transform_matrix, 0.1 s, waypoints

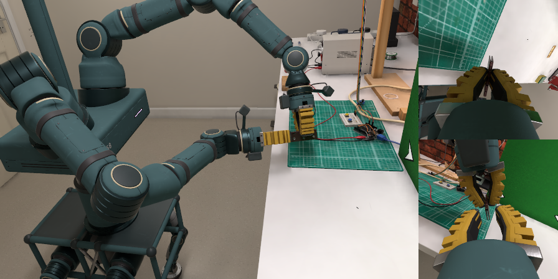R 645 12 841, 97 26 0, 22 -84 50, 28. L 700 33 847, 15 -48 -87, 25 -83 50, 3. Camera 666 -812 1324, -24 83 -50, 97 21 -11
right matrix: -0.125 0.225 0.966 0.645 0.485 -0.836 0.257 0.012 0.866 0.500 -0.004 0.841; gripper: 0.028
left matrix: 0.957 0.251 0.149 0.700 0.291 -0.830 -0.476 0.033 0.004 0.499 -0.867 0.847; gripper: 0.003

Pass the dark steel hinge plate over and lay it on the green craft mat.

right matrix: -0.131 0.220 0.967 0.617 0.489 -0.834 0.256 -0.007 0.862 0.506 0.002 0.846; gripper: 0.026
left matrix: 0.930 0.316 0.188 0.729 0.368 -0.807 -0.462 0.045 0.006 0.499 -0.867 0.838; gripper: 0.000
